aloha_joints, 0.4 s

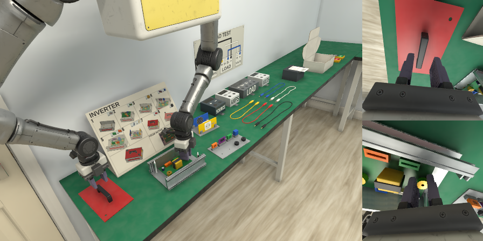R joints 16 19 -112 87 9 -64 -98, 53 -63 41, 0 0 -100, 42 -91 0, 20. L joints 24 50 -103 99 19 -47 -91, 164 285 81, -1 0 -100, 7 -100 0, 34. Torso joints 682. Base. Camera -550 444 694, 66 -55 -52, -68 -72 -10
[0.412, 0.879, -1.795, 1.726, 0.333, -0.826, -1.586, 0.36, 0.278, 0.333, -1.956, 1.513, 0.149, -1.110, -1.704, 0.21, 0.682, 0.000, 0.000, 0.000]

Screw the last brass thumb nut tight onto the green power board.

[0.412, 0.880, -1.795, 1.726, 0.333, -0.826, -1.586, 0.36, 0.041, 0.375, -1.597, 1.510, 0.033, -1.134, -1.028, 0.16, 0.682, 0.000, 0.000, 0.000]
